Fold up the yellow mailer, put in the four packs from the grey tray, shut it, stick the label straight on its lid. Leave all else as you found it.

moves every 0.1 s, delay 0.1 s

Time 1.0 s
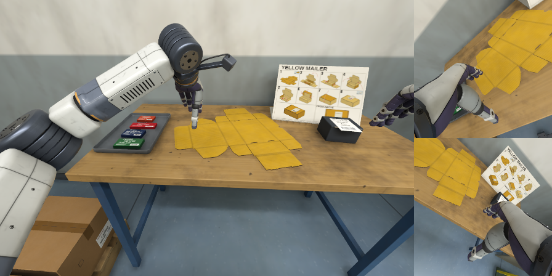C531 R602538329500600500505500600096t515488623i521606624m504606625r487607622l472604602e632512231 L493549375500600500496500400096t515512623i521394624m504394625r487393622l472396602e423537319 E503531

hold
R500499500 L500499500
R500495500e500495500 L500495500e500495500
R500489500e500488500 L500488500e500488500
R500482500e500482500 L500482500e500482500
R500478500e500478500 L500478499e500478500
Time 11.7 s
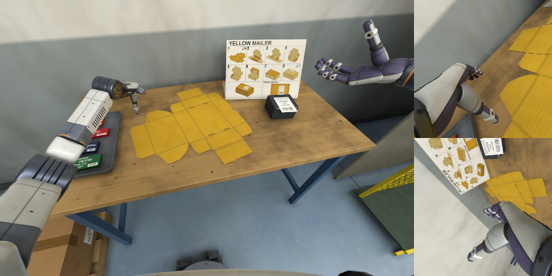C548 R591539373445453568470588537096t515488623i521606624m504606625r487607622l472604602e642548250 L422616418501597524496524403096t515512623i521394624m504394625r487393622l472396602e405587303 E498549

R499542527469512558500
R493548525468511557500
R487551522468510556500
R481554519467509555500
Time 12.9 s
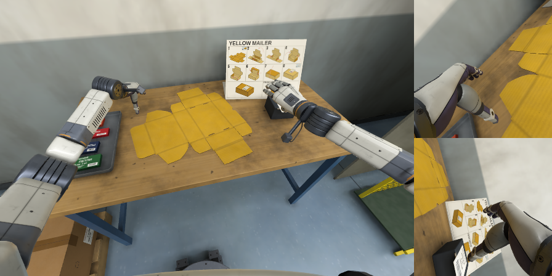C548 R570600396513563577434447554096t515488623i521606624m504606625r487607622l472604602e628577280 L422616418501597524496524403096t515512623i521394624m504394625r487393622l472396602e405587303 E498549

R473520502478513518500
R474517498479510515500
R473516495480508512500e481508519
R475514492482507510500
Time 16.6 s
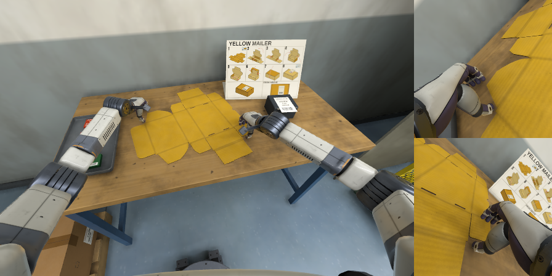C548 R545635390494597524475476594059t514510625i521584626m504584625r488585622l473583611e609592294 L422635418501597524496524403059t515490624i521416626m504416625r488415622l473417611e409593301 E498549

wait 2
R497503502500499500500t501498500 L502502500
R493502503 L505502498t500501501
R490502504500498501500 L507502497500501500500
R490502501500498501500t503499500 L505501495t502502501
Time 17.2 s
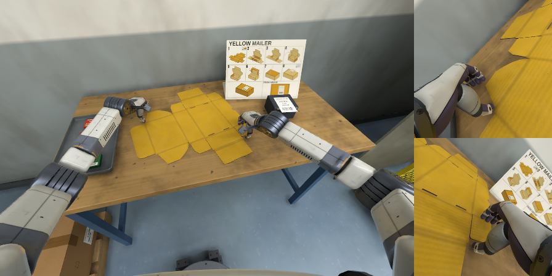C548 R544635391494597523474476593061t514509624i521584626m504584625r488585622l473583611e609592294 L423635417501597524496524403058t514490624i521416626m504416625r488415622l473417611e409594301 E498549

R489502490500497500500 L498502486500500500500
R487502476500496500500t503500500 L492502477t502503500
R489501464500495500500 L493502474
R493501459500496500500 L499502479t501505499
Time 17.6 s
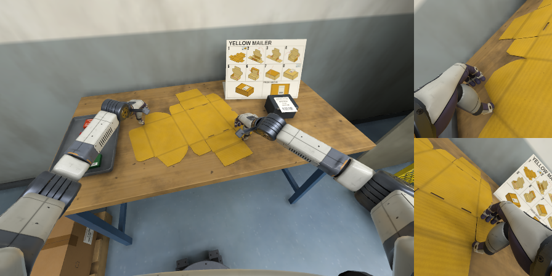C548 R539635385492597523469476592059t514510624i521584626m504584625r488585622l473583611e609593294 L422635411501597525496525403057t515489625i521416626m504416625r488415622l473417611e405596296 E498549

R496501459500496500500e518499480 L505502487
R497501460500496500500t502499500e518497481 L508502494500501500500
R494501461500495500500 L509502500t502504500
R492501462499494501500 L510502505500502500500t502503500
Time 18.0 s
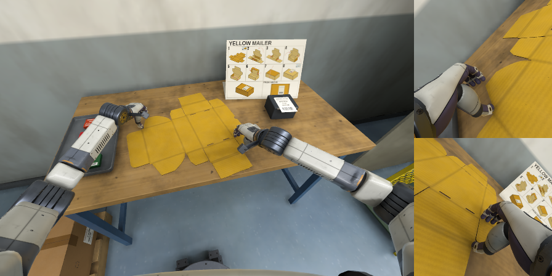C548 R538635369491597523464475590060t515510624i521584626m504584625r488585622l473583611e615593286 L424635407501597525495525403060t514491624i521416626m504416625r488415622l473417611e402599291 E498549

R489501463499493501500 L510502511
R487501465499493500500 L512502515t503501500
R484501467500492500500 L512502519500501500500
R482501470500492500500 L513502520500502500500t504498501
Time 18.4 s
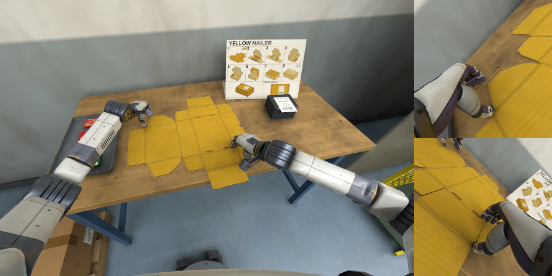C548 R533635355489597522456476586061t515508624i521584626m504584625r488585622l473583611e620592280 L428635411501597524493524403063t514494624i521416626m504416625r488415622l473416611e405598295 E498549

R481501472500491500500 L514502521
R480501473499491500500 L515502521501502500500t504497501
R481501474499491500500 L517502520t503497500
R481501476500491501500t501501500 L517502518500502500500t503497500
